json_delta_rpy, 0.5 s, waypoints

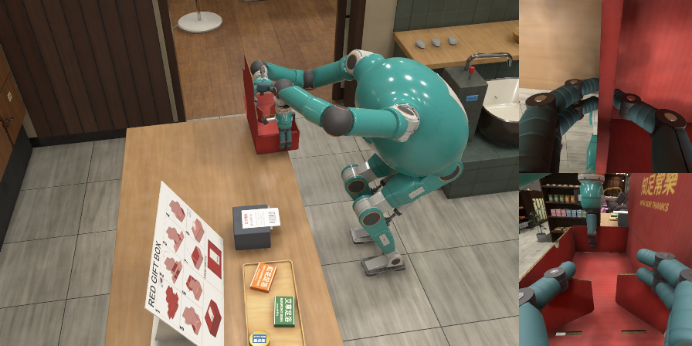R 521 -120 87, 1 100 -7, 100 0 9, 67, tips 0 -42 146, 12 42 147, -12 43 146. L 489 97 34, 1 0 -100, 4 -100 0, 6, tips 0 11 142, 12 -13 145, -12 -13 145. Base. Camera 741 1617 1218, -8 -75 -65, -99 14 -4

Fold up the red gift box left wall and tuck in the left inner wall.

{"right": {"position": {"x": -0.7, "y": -0.2, "z": -11.8}, "rotation": {"roll": -0.7, "pitch": 1.4, "yaw": 0.3}, "thumb": {"thumb_x": 0.0, "thumb_y": 0.0, "thumb_z": 0.1}, "index": {"index_x": 0.0, "index_y": 0.4, "index_z": 0.0}, "middle": {"middle_x": 0.0, "middle_y": -1.9, "middle_z": -0.1}}, "left": {"position": {"x": 5.7, "y": -2.8, "z": 54.0}, "rotation": {"roll": -4.3, "pitch": -0.3, "yaw": 0.0}, "thumb": {"thumb_x": 0.0, "thumb_y": -0.7, "thumb_z": -0.3}, "index": {"index_x": 0.0, "index_y": 2.5, "index_z": -0.7}, "middle": {"middle_x": 0.0, "middle_y": 2.5, "middle_z": -0.7}}}
